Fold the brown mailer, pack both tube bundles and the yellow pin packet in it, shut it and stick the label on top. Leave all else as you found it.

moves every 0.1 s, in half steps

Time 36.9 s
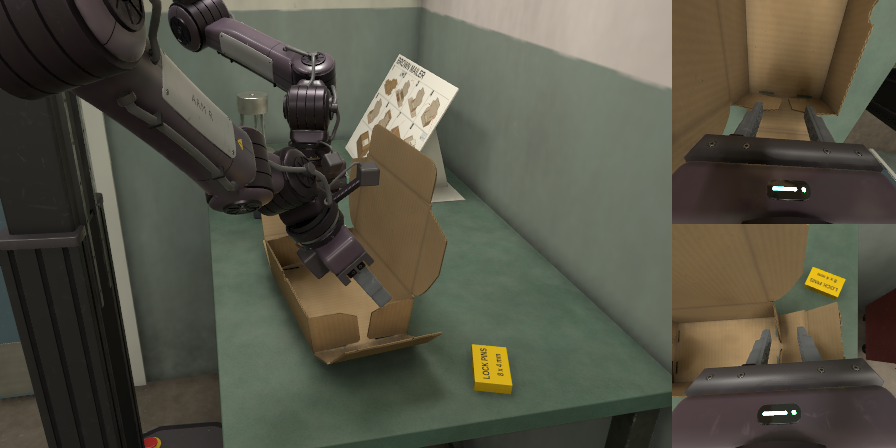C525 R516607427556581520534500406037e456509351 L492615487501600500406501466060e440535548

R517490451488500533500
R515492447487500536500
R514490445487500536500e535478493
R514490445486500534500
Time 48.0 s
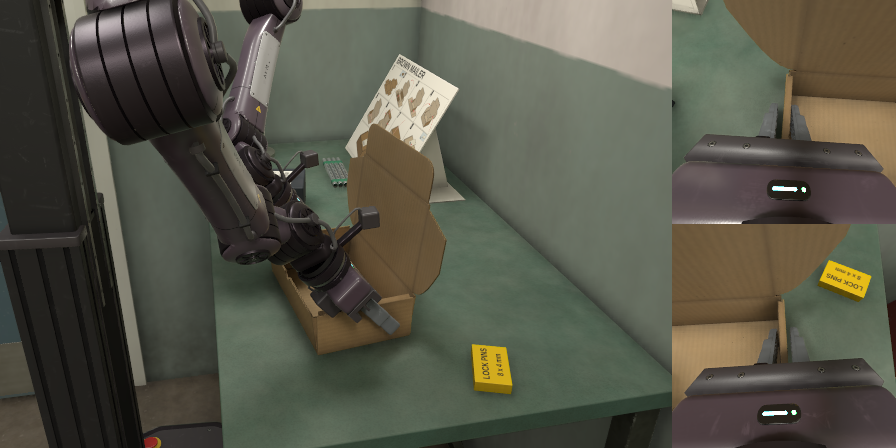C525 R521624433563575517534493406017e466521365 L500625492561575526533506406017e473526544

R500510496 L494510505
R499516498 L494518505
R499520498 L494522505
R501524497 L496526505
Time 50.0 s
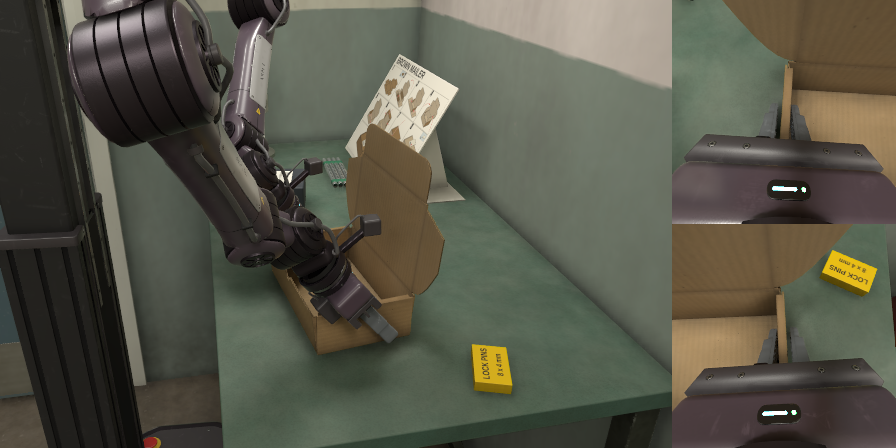C525 R521628433561578515534492406017e466522366 L500628491557578525533507406017e469528544

R509506500507500478500 L506526511513500477500
R508504498505502479500 L506526511513500477500
hold
R504512498
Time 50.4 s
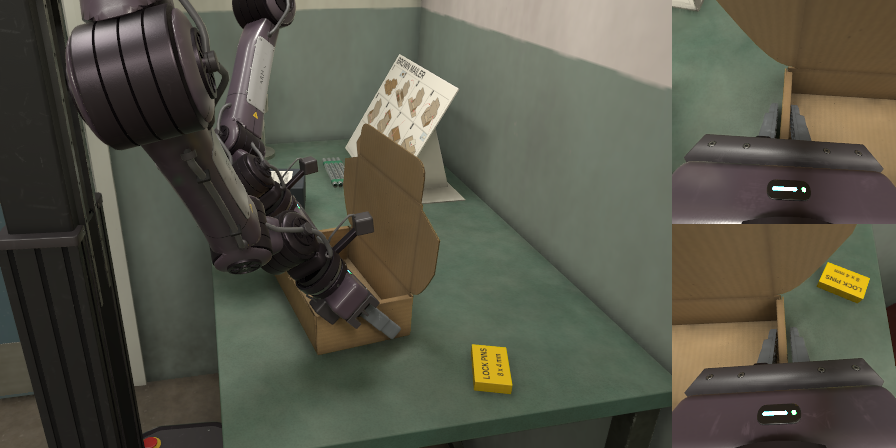C525 R522626433567572517533491406017e465523367 L500627491562574526533506406017e471527542

R504518498503500492500 L501526511
R504526498 L501520511
R504532498 L501514511
R504536498 L500510509
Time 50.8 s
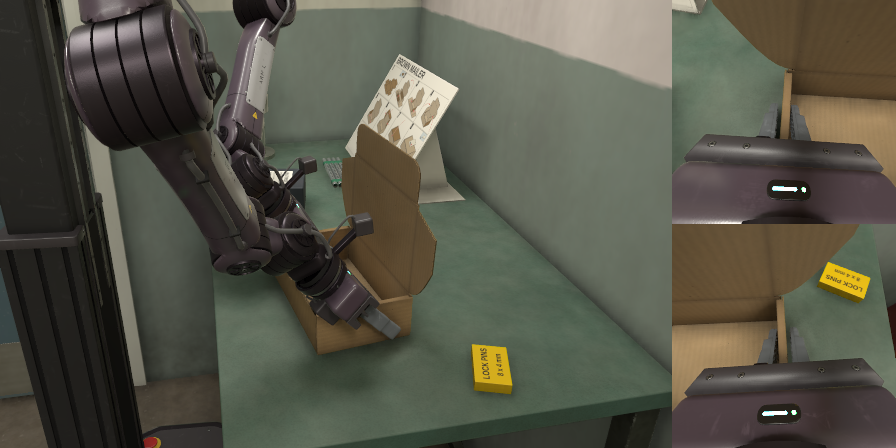C525 R522626433567572518533492406017e465523367 L501626492562573527533507406017e472527541

L500510509
R504534498
hold
hold
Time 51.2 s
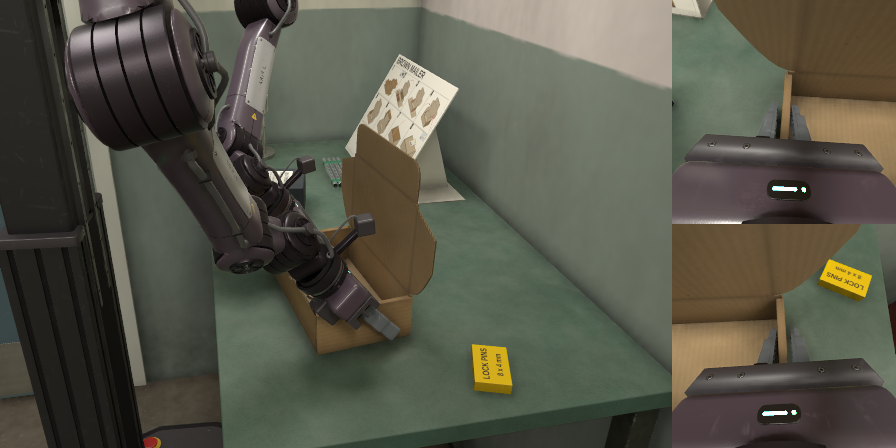C525 R522627433566573517533492406017e465523367 L501626492564572528534507406017e472527540

R504524498502500490505 L498512505505500497505
R501518497502500495500 L496512505503500501500
R498510501502500499500e504504507 L496512500499500503500
R497500504503500501500 L496506497497500504500
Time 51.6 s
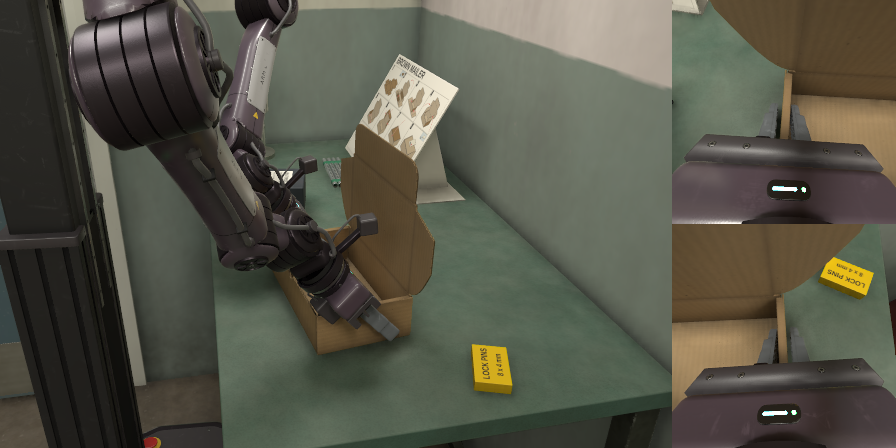C525 R521627433563576516534492406022e466522366 L500627492561574528534507406018e471527542

R497480508507500501500 L498486496494500501500
R497456508513500500500 L500460496491500496500
R494436505511500499500 L495438496492500493500
R489428501506500499500 L490428494494500497500
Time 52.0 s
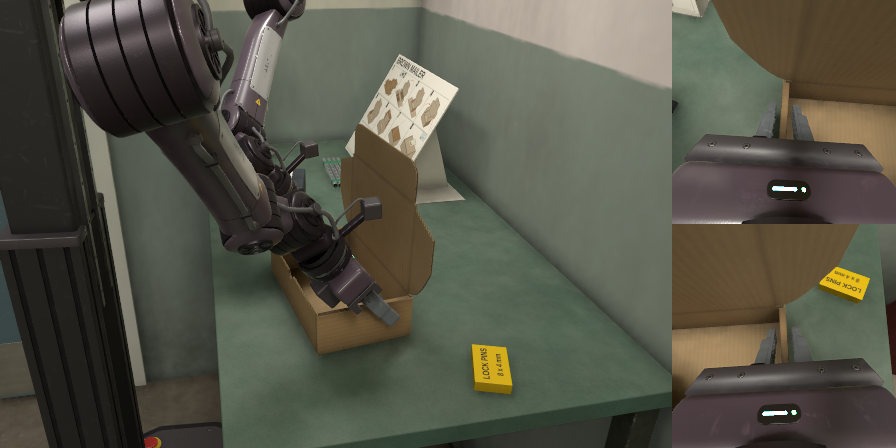C525 R521619434562576521534499406022e466517360 L500619491561575523533502406022e475523546

R475432495 L475432491
R462444488 L461444486499500498500
R471468492 L470468491
R489490497 L489490497
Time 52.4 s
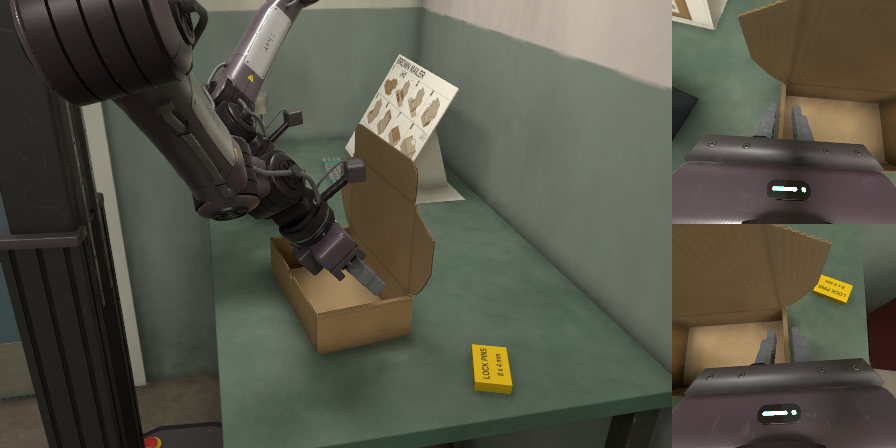C525 R515607432562576522534500406022e463510354 L495607488562575522533500406022e483518545

hold
hold
hold
hold
